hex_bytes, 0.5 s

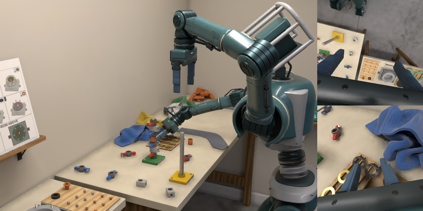R -17 750 1919, -78 56 -27, -33 1 95, 43. L 82 297 1227, 0 100 0, -43 0 -90, 110. Base. Camera 1605, 0 29 96, 100 0 0

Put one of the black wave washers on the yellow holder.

7AD7FD83E8057F68069AD800800800800800800000800800800
